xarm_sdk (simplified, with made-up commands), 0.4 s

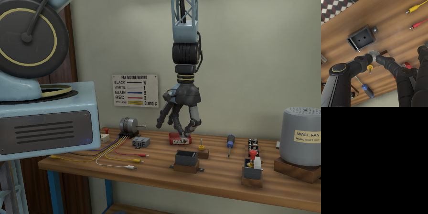R 473 275 128, -3 6 -100, -42 91 7, 5, tips 0 -16 175, 30 104 172, 0 12 177, -30 104 172. Base. Camera 170 -516 403, 26 94 -21, 96 -27 -3
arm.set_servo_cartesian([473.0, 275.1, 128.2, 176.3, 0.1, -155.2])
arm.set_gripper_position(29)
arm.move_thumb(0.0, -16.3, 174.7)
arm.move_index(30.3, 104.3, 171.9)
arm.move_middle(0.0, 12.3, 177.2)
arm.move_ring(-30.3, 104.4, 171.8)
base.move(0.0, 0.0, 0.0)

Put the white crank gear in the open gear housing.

arm.set_servo_cartesian([454.4, 235.4, 108.1, 176.3, -0.3, -155.2])
arm.set_gripper_position(0)
arm.move_thumb(0.0, 5.8, 163.8)
arm.move_index(30.3, 98.9, 175.0)
arm.move_middle(0.0, -23.9, 155.5)
arm.move_ring(-30.3, 99.1, 174.9)
